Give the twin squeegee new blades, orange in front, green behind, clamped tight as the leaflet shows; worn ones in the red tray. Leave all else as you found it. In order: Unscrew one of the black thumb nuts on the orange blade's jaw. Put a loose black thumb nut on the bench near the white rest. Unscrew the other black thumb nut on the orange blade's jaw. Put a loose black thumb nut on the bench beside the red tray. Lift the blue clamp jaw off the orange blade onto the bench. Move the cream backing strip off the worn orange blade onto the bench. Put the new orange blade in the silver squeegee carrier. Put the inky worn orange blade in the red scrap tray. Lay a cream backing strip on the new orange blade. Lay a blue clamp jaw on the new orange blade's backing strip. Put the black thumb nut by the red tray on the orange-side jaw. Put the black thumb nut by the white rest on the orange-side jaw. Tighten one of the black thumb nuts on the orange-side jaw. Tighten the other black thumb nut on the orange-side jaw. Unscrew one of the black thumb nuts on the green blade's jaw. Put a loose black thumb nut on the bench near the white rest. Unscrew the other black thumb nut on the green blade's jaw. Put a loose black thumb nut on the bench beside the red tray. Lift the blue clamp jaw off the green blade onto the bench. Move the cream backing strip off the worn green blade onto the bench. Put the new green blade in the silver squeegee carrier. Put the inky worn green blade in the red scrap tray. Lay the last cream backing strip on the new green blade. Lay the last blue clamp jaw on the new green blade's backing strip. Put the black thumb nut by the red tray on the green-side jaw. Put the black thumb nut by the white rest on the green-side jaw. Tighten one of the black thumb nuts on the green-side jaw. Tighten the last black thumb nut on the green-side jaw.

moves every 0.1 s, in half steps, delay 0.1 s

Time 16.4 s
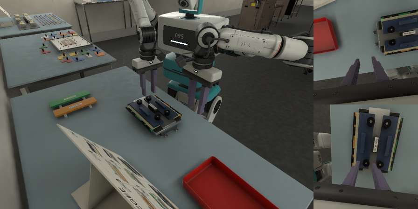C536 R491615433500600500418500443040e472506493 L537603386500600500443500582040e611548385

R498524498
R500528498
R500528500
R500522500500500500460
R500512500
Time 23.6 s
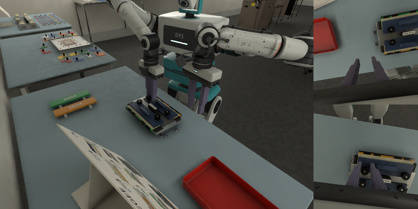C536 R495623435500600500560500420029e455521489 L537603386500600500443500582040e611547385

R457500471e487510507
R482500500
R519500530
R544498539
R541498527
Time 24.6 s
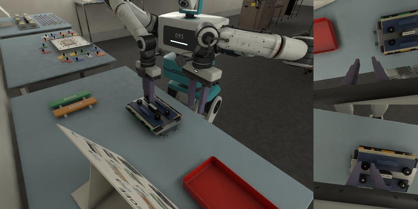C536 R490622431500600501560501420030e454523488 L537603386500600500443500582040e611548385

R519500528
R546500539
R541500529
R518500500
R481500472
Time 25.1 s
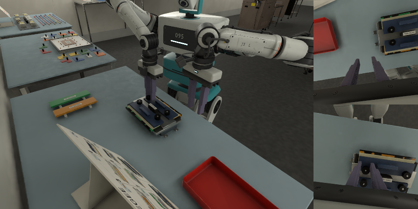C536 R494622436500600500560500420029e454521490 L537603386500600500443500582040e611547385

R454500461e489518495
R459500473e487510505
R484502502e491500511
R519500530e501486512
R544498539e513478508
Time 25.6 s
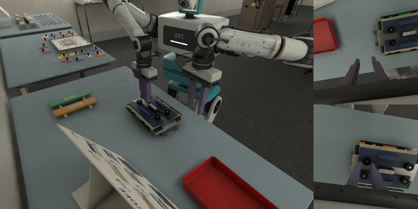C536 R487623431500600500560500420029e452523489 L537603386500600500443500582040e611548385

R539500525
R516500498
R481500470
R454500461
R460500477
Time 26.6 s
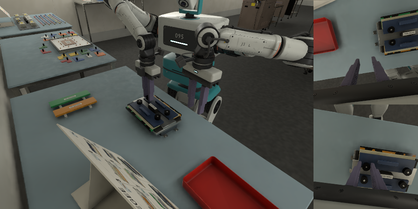C536 R492622435500600499560499420029e454521490 L537603386500600500443500582040e611548385

R491500487
R478500479
R481500486
hold
hold
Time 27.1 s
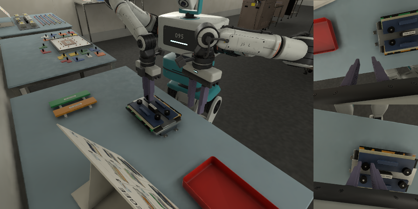C536 R491622433500600500560500420029e454522489 L537603386500600500443500582040e611548385

hold
R500500500500500500487
hold
hold
hold
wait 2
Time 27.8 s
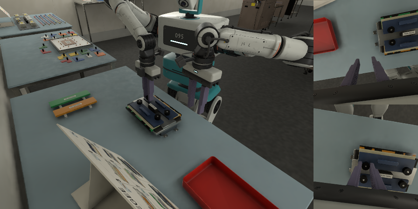C536 R491622433500600500560500420026e454522489 L537603386500600500443500582040e611548385

R500500500500476500500
R500498500500434500500e486516500
R500496500500404500500
R500496500500396500500e478526499
R500496500500396500500
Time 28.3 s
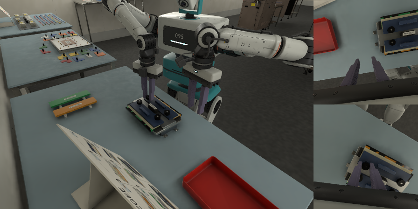C536 R491622433500600500588500453026e451526489 L537603386500600500443500582040e611548385

R500496500500396500500e482524500
R500498500500420500500
R500500500500462500500
R500500500500490500500
hold
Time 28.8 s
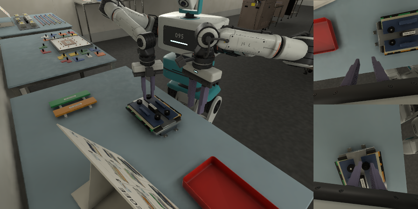C536 R491621433500600500596500527026e447531489 L537603386500600500443500582040e611548385

hold
R492474499500504500500 L478506518
R478452496500506500500 L452514537e455490491
R437462489500514500500 L430522552e431484490
R404488481500524500500 L419528559e414484492
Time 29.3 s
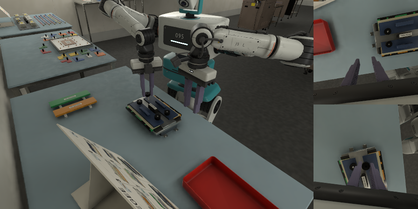C536 R489616432500600500597500525026e446529491 L532604390500600500443500582040e606546384

R386508477500530500500 L419534557
R382518476500532500500e476520517 L430538550
R384522477500534502500 L454546535
R388526477500534502500 L476554517
R402536479500528502500 L491550505
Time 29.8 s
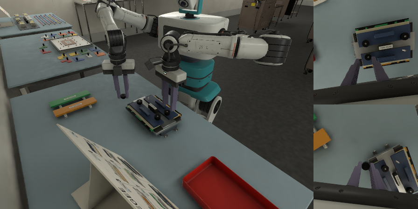C536 R459617427501600500600499498026e439534497 L513615404501600500443501582040e585546383

R417548483500524502500 L498540500500500502460
R447556488498520502500 L500522500
R473560493498514502500
R488552497e499520490
R498540500500502500514
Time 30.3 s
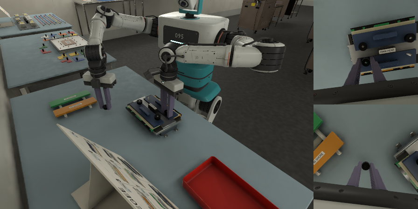C536 R440631423500600500597500476026e436544496 L512623405500600500443500582026e583550382

R502520500
R502506500
hold
hold
R500500500
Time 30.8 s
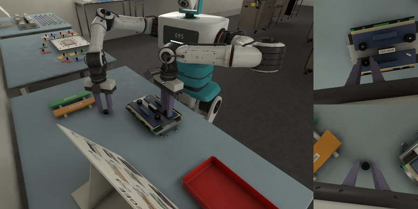C536 R439636423500600500597500475040e436546495 L512623405500600500443500582026e583550382

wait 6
R500472500500506500492 L502500498500456500500e500490502
R502448500500518500500 L502500498500412500500
R506448501500550500500 L502500498500396500500
R510462503500582500500 L500500500500394500500e498488504
R514470504502594500500 L500500500500394500500
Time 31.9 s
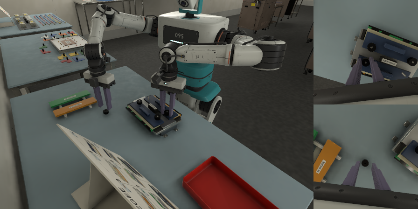C536 R440627423500600500586500450036e436542496 L512623405500600500406500533026e583549382

R514474504502596500500e516466498 L500500500500394500500
R514478504500596500500e516464500 L500500500500394500500
R516480504500596500500e516468502 L498500500500402500500
R516480504500598500500e510480503 L498500500500440500500
R518478504500598500500e505484507 L498500500500480500500
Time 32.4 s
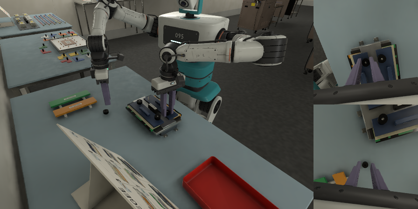C536 R444620424500600500512500401032e440533496 L512623405500600500418500443026e583545383

R517478506500596500500
R517478506500596500500e505484507
R519478506500592500500e505484507
R518478504500584498500e512478503
R512486501500552498500e510484501
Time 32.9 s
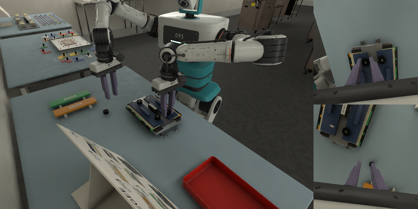C536 R450614426500600500430500429032e442528498 L512623405500600500420500440026e583545383

hold
hold
R500500500
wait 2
L498500502500500500510
L498500502500500500503
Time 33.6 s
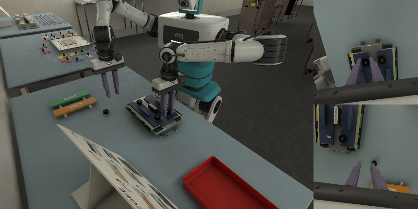C536 R451613426500600500420500440032e443526498 L512623405500600500420500440026e583545383

hold
hold
L500500502
hold
hold
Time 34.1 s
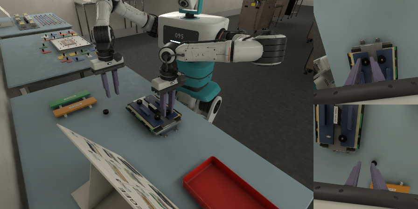C536 R450613426501600500420500440032e443526498 L512623405500600500420500440029e583545383

hold
L515500490
L525500479
L513500477
L493500489
L469500521
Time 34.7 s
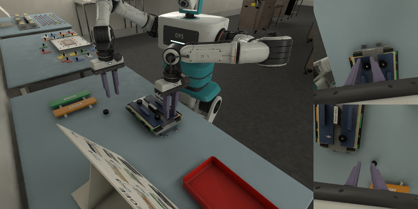C536 R451613426500600500420500440032e443526498 L515623402500600500420500440029e587546382

L460500548e449488508
L473500541e467488506
L500500518e500492502
L528500483
L539500454
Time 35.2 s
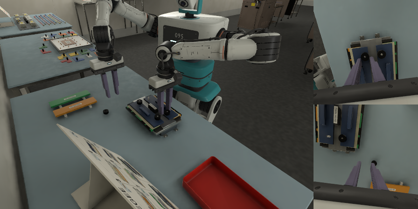C536 R450613426501600500420500440032e443526498 L510623409500600500420500440029e580544384

L527500459
L500500482
L472500519
L461500546
L473500541
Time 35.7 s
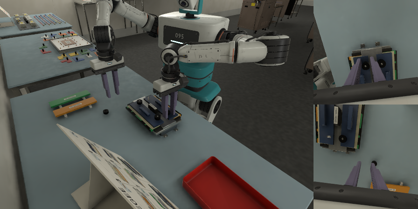C536 R451613426500600500420500440032e443526498 L513623403501600500420501440030e584545383

L500500518
L528500481e535500496
L539498454e555502494
L527498459e537504496
L500500482
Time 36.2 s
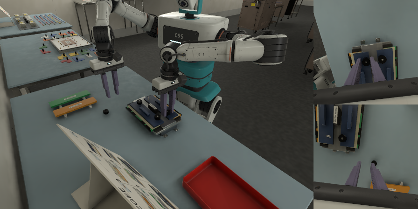C536 R450613426501600500420500440032e443526498 L514623404499600500420499440029e586545383

L470500519
L459500546
L473500541
L500500518
L528500481e537498496
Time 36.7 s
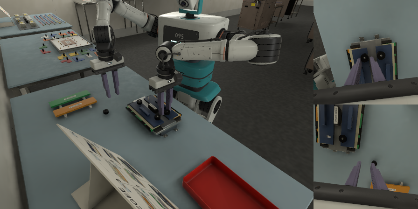C536 R450613426501600500420500440032e443526498 L509623408500600500420500440029e579545383

L539498454e555502494
L527500459e535504496
L500500482
L472500519
L461500546
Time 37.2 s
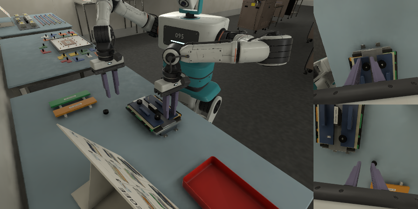C536 R451613426500600500420500440032e443526498 L514623401500600500420500440029e586545383

L473498541
L500498518
L528500481
L539500454e555504494
L529500459e534500498
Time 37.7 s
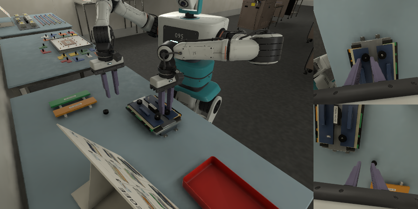C536 R450613426501600500420500440032e443526498 L511623407499600500420499440030e582545383

L500500482
L470500519
L460502548
L475500541
L502500518
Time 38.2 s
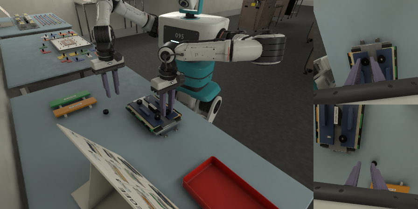C536 R451613426500600500420500440032e443526498 L510623406501600500420501440029e581545383

L528500481
L540500452
L527500457e537502496
L500500482e502496500
L472498519e465492504
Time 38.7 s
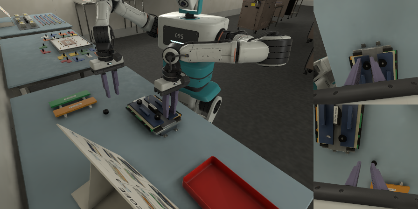C536 R451613426501600500420500440032e443526498 L515623402500600500420500440029e587545383

L460500548e445492508
L473500541e465494506
L500500518
L528500481
L542498452
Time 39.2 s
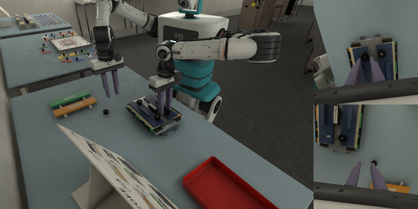C536 R450613426501600500420500440032e443526498 L510623409500600500420500440029e580544384

L529500459
L498500482
L470498517
L461500546e449486508
L473500541
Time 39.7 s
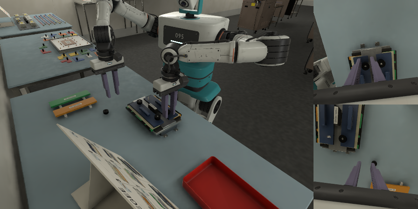C536 R451613426500600500420500440032e443526498 L513623403501600500420501440030e584545383

L500498518
L528500481
L539500454
L525502461
L498500484
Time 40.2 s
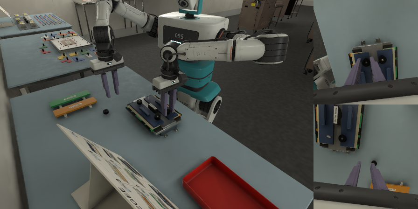C536 R450613426501600500420500440032e443526498 L514622403499600499420499440029e586545383

L470500519
L460500548
L475500539e467488506
L502500516
L530500481
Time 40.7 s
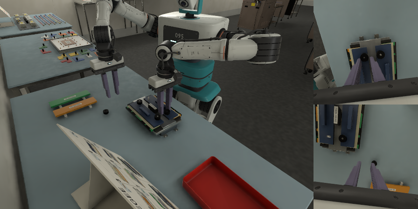C536 R450613426501600500420500440032e443526498 L509622408501600500420500440029e579544384

L539500454
L528500463
L506500487
L487500509
L479500522
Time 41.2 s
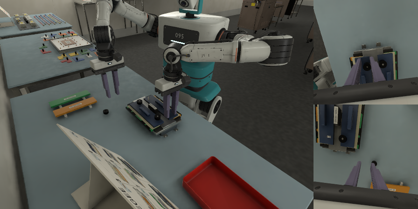C536 R451613426500600500420500440032e443526498 L515622402500600500420500440029e587545383

L486500519
hold
hold
hold
L500500500500500500487
hold
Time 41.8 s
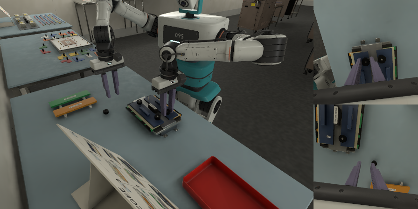C536 R451613426501600500420500440032e443526498 L512622405500600500420500440029e583545383

hold
hold
hold
hold
L500498500500476500500e502492502
L500496500500434500500
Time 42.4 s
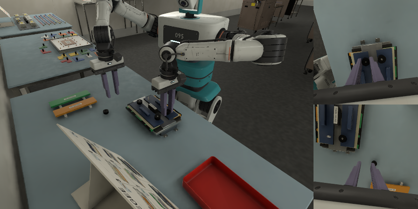C536 R451613426501600500420500440032e443526498 L512622405500600500421500438026e583545383

L500496500500406500500e502484504
L500498500500396500500
L500496500500394500500
L500496500500396500500e499482506
L500496500500420500500
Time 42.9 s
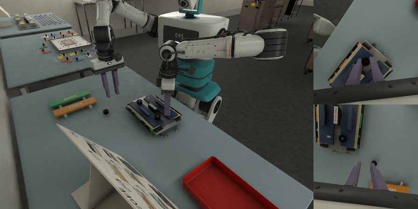C536 R450613426501600500420500440032e443526498 L512621405500600500501500400026e583542384

L500498500500462500500
hold
hold
hold
L507474495
L520452484
